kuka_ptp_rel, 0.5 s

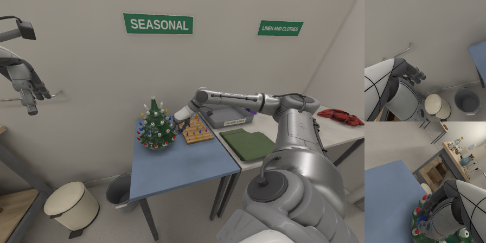R joints 39 90 -33 118 111 -55 -48, 564 -377 171, 23 -5 -97, 22 98 1, 1, tips 17 41 133, 27 62 136, 6 55 133, -11 47 60. L joints 105 51 -58 86 -102 96 -124, 628 72 444, 0 0 -100, -100 0 0, 104, tips 9 10 133, 25 -112 135, 6 -113 135, -11 -113 131. Torso joints 667. Base. Head -37 33. Camera 126 -56 586, 67 -51 -55, -61 -80 0

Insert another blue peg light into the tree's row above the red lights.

R: PTP_REL {A1 7.86, A2 -10.33, A3 -4.25, A4 4.50, A5 -19.54, A6 0.53, A7 11.79}
R: GRIP(0.0)
R: SET_thumb({thumb_x -0.2, thumb_y -5.9, thumb_z 2.4})
R: SET_index({index_x 0.0, index_y 2.1, index_z 1.0})
R: SET_middle({middle_x 1.2, middle_y 3.2, middle_z 1.1})
L: PTP_REL {A1 0.06, A2 -0.06, A3 -0.01, A4 0.02, A5 -0.01, A6 0.05, A7 0.07}
